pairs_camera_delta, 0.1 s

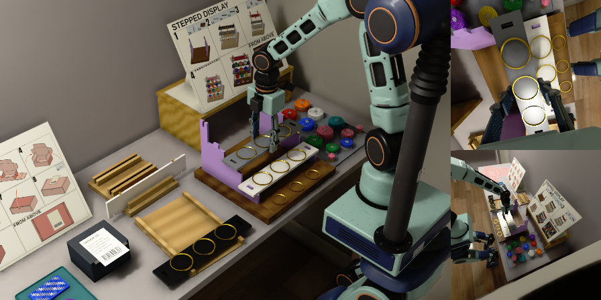R 116 -28 1802, 1 80 60, 71 42 -57, 60. Base. Camera 1206, -1 -79 -61

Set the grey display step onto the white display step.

position x=-1 y=+1 z=+5 rotation rx=-0.1 ry=+0.3 rz=-0.4 grip=-10
